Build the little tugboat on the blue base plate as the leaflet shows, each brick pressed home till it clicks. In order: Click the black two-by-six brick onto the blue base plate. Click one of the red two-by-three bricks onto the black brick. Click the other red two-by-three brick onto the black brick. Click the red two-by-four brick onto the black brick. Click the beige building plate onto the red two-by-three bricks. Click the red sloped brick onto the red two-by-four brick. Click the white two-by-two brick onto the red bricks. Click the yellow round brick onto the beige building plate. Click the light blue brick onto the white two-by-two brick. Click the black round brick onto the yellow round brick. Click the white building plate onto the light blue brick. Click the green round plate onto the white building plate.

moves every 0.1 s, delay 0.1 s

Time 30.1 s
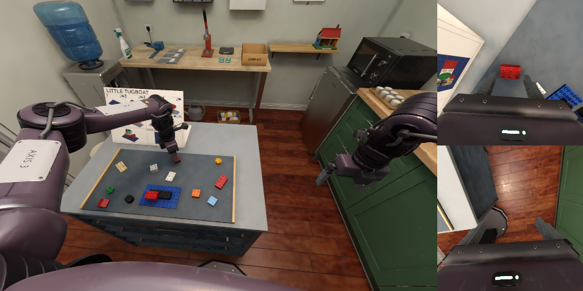C549 R601624314500600500599500484110e624525248 L447661374500600500548499412061e417561313

L499500499
hold
hold
hold
L499499498
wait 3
L500508498
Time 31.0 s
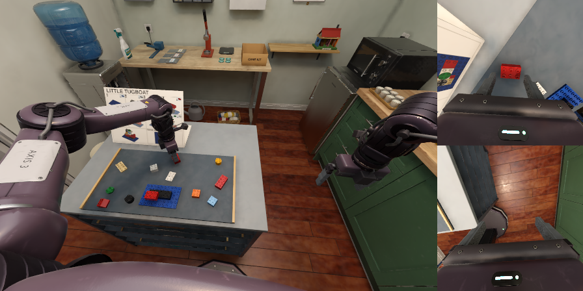C549 R601624314500600500599500484110e624525248 L447661374500600500548500412061e417561313

L500517497
L500516497
L500509499500499500460
L500504499501499500460
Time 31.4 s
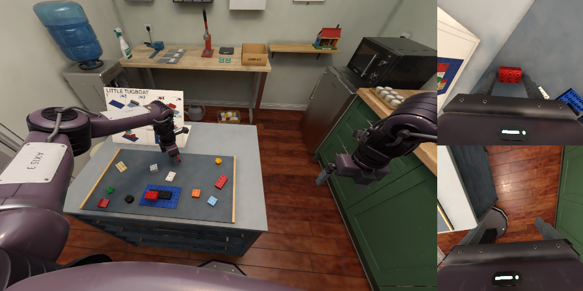C549 R601624314500600500599500484110e624525248 L447667373500600499548499412061e418564313

L500500498501500500460
L499499498
L499499499500500500460
L500500499500500500490
